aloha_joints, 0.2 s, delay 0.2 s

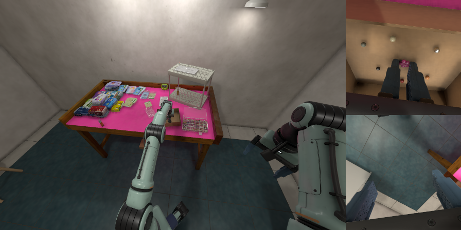R joints -46 35 -11 36 -17 111 29, 363 6 348, 0 0 -100, 0 100 0, 94. L joints 33 44 -13 44 -2 51 10, 411 642 19, 22 27 -94, -78 62 0, 16. Torso joints 179. Camera 10 64 755, 43 56 -71, 79 -61 0
[0.584, 0.775, -0.231, 0.763, -0.027, 0.886, 0.169, 0.17, -0.808, 0.619, -0.193, 0.634, -0.303, 1.935, 0.509, 1.00, 0.179]

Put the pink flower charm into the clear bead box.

[0.479, 0.722, -0.250, 0.707, -0.055, 1.100, 0.238, 0.14, -0.807, 0.619, -0.193, 0.635, -0.303, 1.934, 0.509, 1.00, 0.179]
